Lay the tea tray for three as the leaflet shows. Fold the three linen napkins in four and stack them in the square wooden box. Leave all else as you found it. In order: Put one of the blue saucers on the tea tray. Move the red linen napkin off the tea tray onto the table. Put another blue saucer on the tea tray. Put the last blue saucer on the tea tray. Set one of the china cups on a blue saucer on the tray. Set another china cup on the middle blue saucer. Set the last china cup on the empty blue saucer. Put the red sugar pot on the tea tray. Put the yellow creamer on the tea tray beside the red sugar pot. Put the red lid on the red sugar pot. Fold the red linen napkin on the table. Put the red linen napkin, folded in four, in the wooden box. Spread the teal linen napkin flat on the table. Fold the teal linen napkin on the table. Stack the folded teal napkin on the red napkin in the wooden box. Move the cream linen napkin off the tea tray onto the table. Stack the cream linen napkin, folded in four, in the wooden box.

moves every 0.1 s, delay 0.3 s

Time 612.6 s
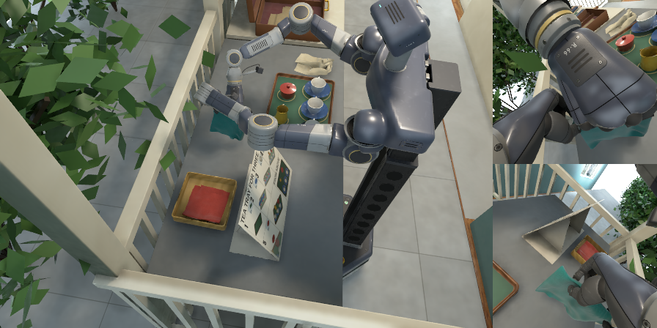C555 R486766503504600503497503400000t515540623i516555625m507545563r490543556l478542551e548690559 L462765510500600503496503400000t515461623i517446624m507455562r490457556l478458551e506701424

hold
hold
hold
hold
hold
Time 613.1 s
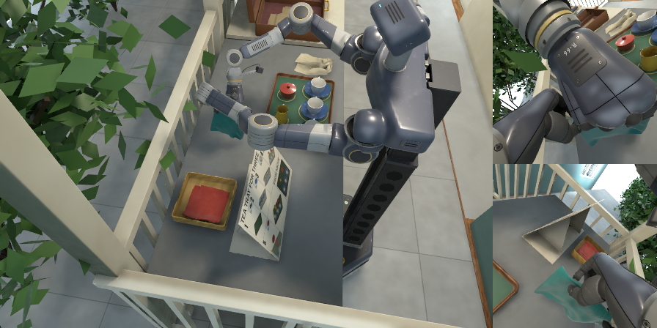C555 R486766504504600502497503400000t515540623i516555625m507545563r490543556l478542551e548690559 L462765511500600502496502400000t515461623i517446624m507455562r490457556l478458551e506701425

hold
R503499500 L503499500499501501500
R505499501500501500500e504503505 L505500501498501501500
R508499502500502501500e506504509 L507500502497502501500
R511500504500503501500e509504512 L509500504495503502500
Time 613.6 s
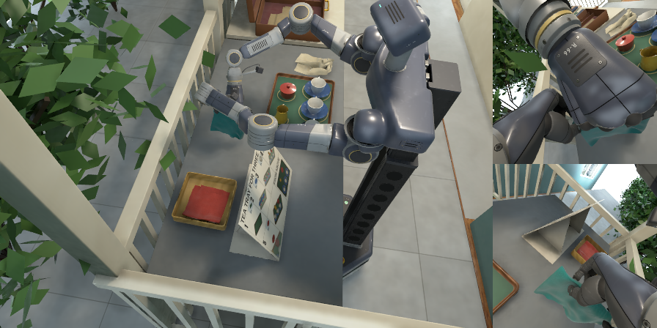C555 R486766504504600502497503400000t515540623i516555625m507545563r490543556l478542551e548690559 L462765511500600502496502400000t515461623i517446624m507455562r490457556l478458551e506701425

R513500504500503501500e509503512 L511500504494504503500
R512499504500503501500e509502511 L511500504495504502500
R509499503e506505508 L508500503497503502500
R506499501500501500500e505506506 L505500501498501501500
hold
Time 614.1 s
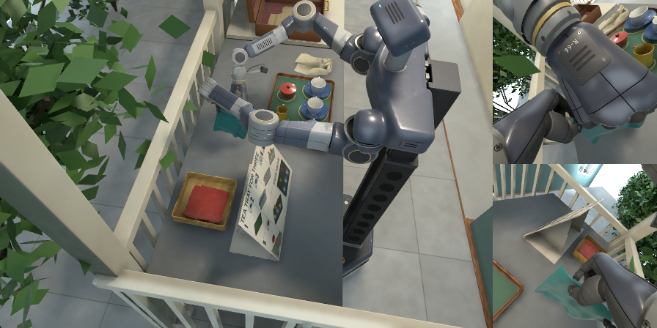C555 R491766506502600502492503400000t515540623i516555625m507545563r490543556l478542551e553690565 L466765513496600494490493401000t516461623i517446624m507455562r490457556l478458551e507698429

L501500499499500500500
hold
hold
hold
hold
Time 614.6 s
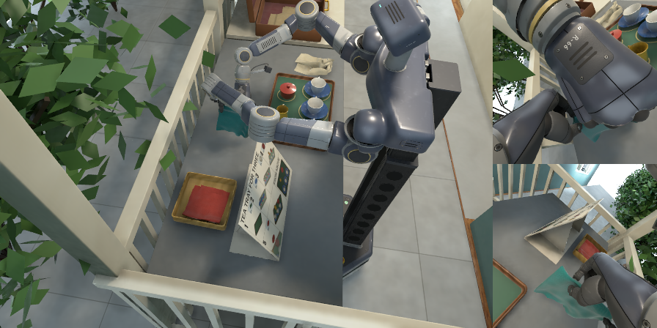C555 R492766506502600502491502400000t515540623i516555625m507545563r490543556l478542551e555691567 L467766513495599491489490401000t516461623i517446624m507455562r490457556l478458551e507698430

hold
R501499498 L501499498
hold
R501499499
hold
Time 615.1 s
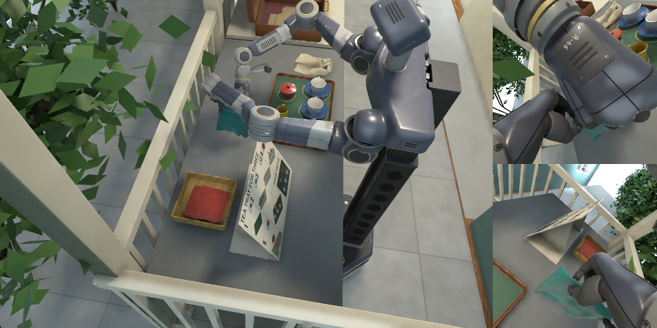C555 R492766506502600502491502400000t515540623i516555625m507545563r490543556l478542551e555691567 L467766513495599491489490401000t516461623i517446624m507455562r490457556l478458551e507698430

hold
B501504501
L502499499 B503514503
B507528505
L499499494501500500500 B510542507
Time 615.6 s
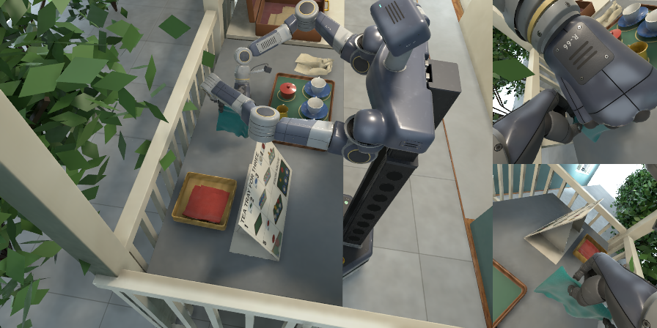C555 R492766506502600502491502400000t515540623i516555625m507545563r490543556l478542551e554691566 L467766513495599491489490401000t516461623i517446624m507455562r490457556l478458551e507698429

R498500493501500500500 B512551509
L499500494 B512555509
B512554509
B511549508
B509539507
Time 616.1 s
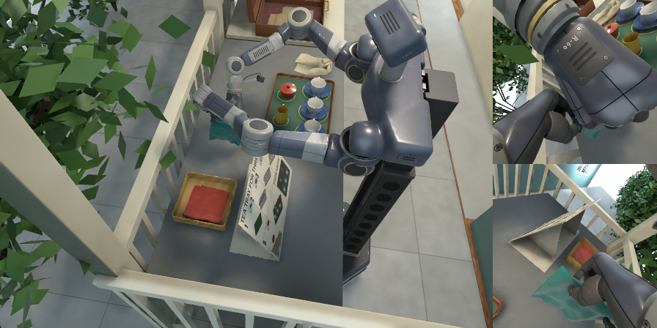C555 R479766480502600503494503400000t515540623i516555625m507545563r490543556l478542551e540691544 L454766487495600491491491401000t516461623i517446624m507455562r490457556l478458551e497698405

B506526505
B503511502
hold
hold
hold
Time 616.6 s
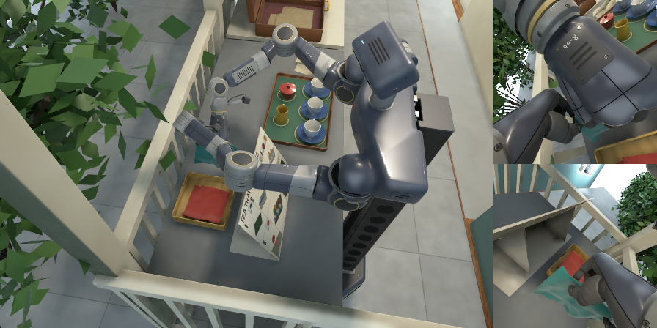C555 R470766461502600503496503400000t515540623i516555625m507545563r490543556l478542551e530691526 L445766466496600492494491401000t516461623i517446624m507455562r490457556l478458551e489698386

hold
hold
hold
hold
hold
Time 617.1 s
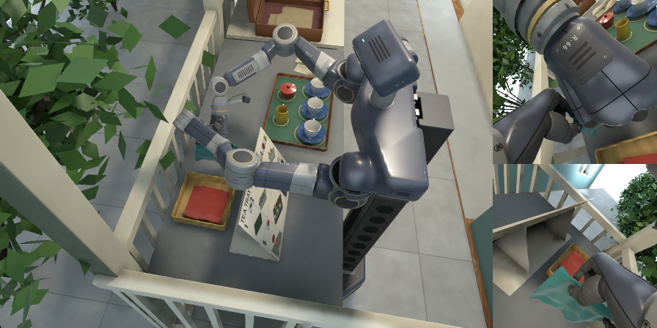C555 R471766463502600502496502400000t515540623i516555625m507545563r490543556l478542551e530691526 L445766468495599491493491401000t516461623i517446624m507455562r490457556l478458551e489698386

L502499500
hold
hold
hold
hold
